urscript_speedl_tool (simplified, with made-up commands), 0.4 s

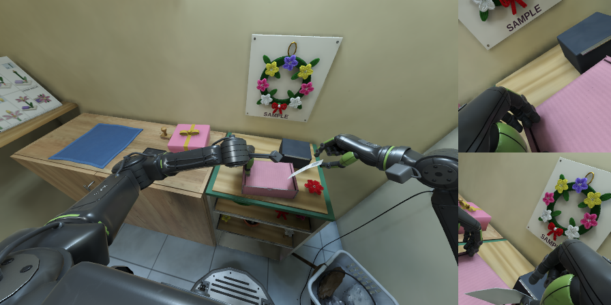R 283 348 319, -37 88 29, -29 -41 86, 9, tips 15 29 124, 15 62 125, 6 43 74, -10 40 66, -21 39 59. L 77 457 373, 14 99 2, -21 5 -98, 41, tips 15 -19 124, 21 -74 125, 4 -75 126, -13 -75 121, -28 -77 109. Base. Camera 1345, 0 71 70, 100 0 0

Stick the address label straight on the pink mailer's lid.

right: speedl(in_tool([-0.003, -0.002, -0.001, 0.00, 0.00, 0.00]), a=5)
right: rq_move(240)
right: set_thumb([0.000, 0.000, 0.000])
right: set_index([0.001, -0.013, 0.000])
right: set_middle([0.000, 0.000, 0.000])
right: set_ring([0.000, 0.000, 0.000])
right: set_little([0.000, 0.000, 0.000])
left: speedl(in_tool([0.079, 0.014, 0.012, 0.02, -0.01, -0.20]), a=5)
left: rq_move(147)
left: set_thumb([0.000, 0.000, 0.000])
left: set_index([0.000, 0.000, 0.000])
left: set_middle([0.001, 0.003, 0.001])
left: set_ring([0.000, 0.000, 0.000])
left: set_little([0.000, 0.000, 0.000])
set_base([0.000, 0.000, 0.000])
